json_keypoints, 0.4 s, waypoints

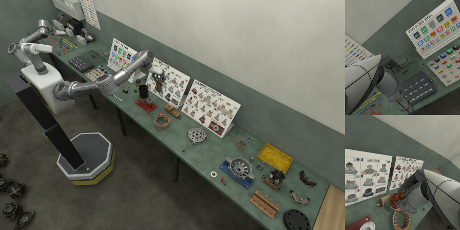R 616 -558 318, 0 -1 -100, 61 -79 1, 19, tips 16 33 134, 26 67 136, 6 69 135, -11 47 60. L 432 456 305, 0 0 -100, -100 0 0, 104, tips 9 10 133, 25 -112 135, 6 -113 135, -11 -113 131. Base. Camera -186 -1386 1254, 50 42 -76, 66 -75 2
{"right": {"points": [615.9, -557.6, 437.5, 604.4, -542.9, 317.4, 628.4, -573.8, 317.6], "thumb": [15.6, 32.8, 134.1], "index": [26.0, 67.3, 135.7], "middle": [6.5, 68.9, 135.5], "ring": [-10.9, 47.0, 60.1]}, "left": {"points": [432.1, 455.4, 425.4, 370.4, 455.5, 305.3, 494.1, 455.6, 305.5], "thumb": [8.8, 9.9, 133.1], "index": [24.9, -112.5, 134.8], "middle": [6.5, -112.6, 135.3], "ring": [-11.4, -113.3, 131.3]}, "base": [0.0, 0.0, 0.000]}

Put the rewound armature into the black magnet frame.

{"right": {"points": [578.9, -422.9, 492.5, 570.8, -413.2, 372.6, 585.3, -432.7, 372.5], "thumb": [19.4, 67.2, 119.3], "index": [22.5, 47.5, 128.0], "middle": [5.8, 52.1, 127.0], "ring": [-10.9, 47.1, 60.1]}, "left": {"points": [431.1, 457.0, 425.3, 369.6, 456.8, 305.1, 493.3, 457.0, 305.5]}, "base": [0.0, 0.2, 0.000]}
